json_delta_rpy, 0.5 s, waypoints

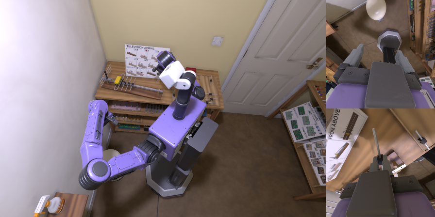R 483 -450 127, 0 0 -100, -99 13 0, 15. L 380 251 322, 0 0 -100, 0 -100 0, 94. Base. Camera -123 451 1233, 29 -47 -83, -80 -59 6

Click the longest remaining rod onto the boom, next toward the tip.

{"right": {"position": {"x": 131.7, "y": 170.3, "z": 7.5}, "rotation": {"roll": 0.5, "pitch": -0.1, "yaw": 29.3}, "grip": 0.00}, "left": {"position": {"x": 0.1, "y": -0.2, "z": 0.1}, "rotation": {"roll": -0.1, "pitch": 0.0, "yaw": 0.0}}, "base": {"forward": -0.1, "left": 0.0, "turn_left": 0.0}}
